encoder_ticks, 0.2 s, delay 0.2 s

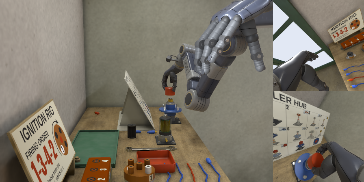R joints 61 34 26 102 -2 -99 -22, 192 -646 190, 0 1 -100, 39 -92 -1, 47, tips 15 15 125, 25 77 125, 6 78 125, -10 42 56, -22 41 51. L joints 82 87 -46 98 84 -98 12, 426 410 411, 0 0 -100, -100 0 0, 96, tips 15 12 123, 21 -106 124, 4 -106 125, -13 -107 122, -28 -104 102. Torso joints 670. Base. Camera 702 902 461, -20 -96 -17, -98 21 0
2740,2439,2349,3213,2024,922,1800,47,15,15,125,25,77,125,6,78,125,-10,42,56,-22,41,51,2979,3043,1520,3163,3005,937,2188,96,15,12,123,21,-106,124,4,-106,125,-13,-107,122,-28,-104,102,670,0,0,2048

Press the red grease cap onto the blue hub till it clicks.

2747,2424,2356,3197,2032,955,1791,32,19,60,108,22,51,118,6,55,117,-11,42,56,-21,41,52,2979,3043,1520,3164,3005,937,2189,96,15,12,123,21,-106,124,4,-106,125,-13,-107,122,-28,-104,102,670,0,0,2048
